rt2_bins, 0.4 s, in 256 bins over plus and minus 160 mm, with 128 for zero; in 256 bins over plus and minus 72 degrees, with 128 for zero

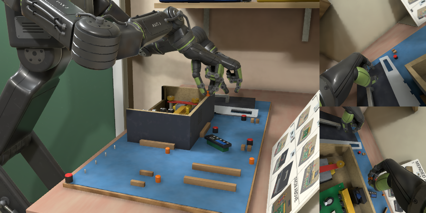R 507 -91 140, 9 -15 -98, 91 41 2, 3, tips 14 38 124, 25 57 126, 6 55 125, -10 42 59, -21 40 54. L 584 139 88, 18 -3 -98, -97 17 -18, 8, tips 15 -31 124, 16 -64 125, 6 -44 74, -10 -40 66, -21 -39 60. Base. Camera 532 -1081 390, -16 94 -29, 99 16 -1

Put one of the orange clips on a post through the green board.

0 86 149 105 128 128 106 255 128 128 128 128 128 128 128 128 128 128 128 128 128 128 128 128 128 128 128 128 128 234 128 128 128 128 128 128 128 128 128 128 128 128 128 128 128 128 128 128
